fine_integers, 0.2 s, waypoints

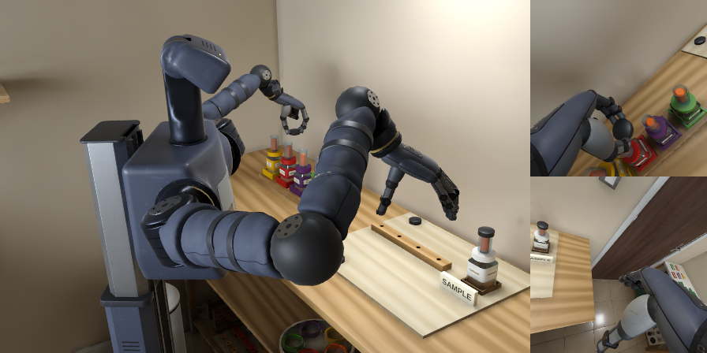R 486 -148 388, 0 0 -100, 100 0 0, 96, tips 15 -12 123, 21 106 124, 4 106 125, -13 107 122, -28 104 102. L 230 771 241, 0 -1 -100, -92 -39 0, 30, tips 15 -23 124, 24 -69 125, 5 -68 125, -10 -43 56, -22 -42 51. Base. Camera 323 -1098 857, -10 92 -39, 99 9 -5
48625,-14842,38848,-22214,-22205,1,9600,1495,-1204,12306,2111,10564,12424,395,10632,12532,-1254,10668,12163,-2814,10436,10223,22961,77141,24062,26125,-17350,120,2996,1523,-2347,12416,2388,-6875,12495,532,-6812,12465,-1014,-4327,5584,-2212,-4226,5084,0,0,0

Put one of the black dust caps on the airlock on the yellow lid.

48639,-14859,38889,-22215,-22207,2,9600,1492,-1200,12307,2113,10562,12425,393,10631,12533,-1256,10666,12164,-2816,10434,10224,19830,82307,24440,27192,-15756,31,1527,1811,-5239,11501,2193,-5436,12103,532,-5506,11966,-1026,-4352,5572,-2176,-4226,5075,-1,2,-2
